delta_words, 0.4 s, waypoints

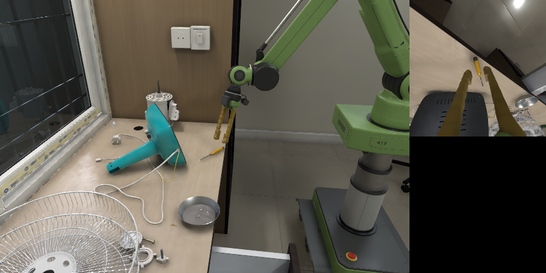R 65 543 1035, -25 94 -25, 69 0 -72, 30. Camera 606, 0 46 89, 100 0 0

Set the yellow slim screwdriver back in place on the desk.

R left 12 down 44 near 11 tipaway 0
